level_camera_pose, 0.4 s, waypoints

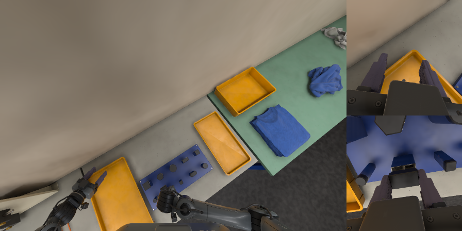R -28 855 -127, 0 100 0, 85 0 53, 49. L -405 800 -22, 25 62 75, 95 0 -31, 59. Base. Head 0 69. Camera 970, 0 93 36, 100 0 0
R493714218500600500585500553049 L399700244525562575595500469059 B500500500 E500500

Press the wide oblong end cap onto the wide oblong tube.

R493716218499600500585500553039
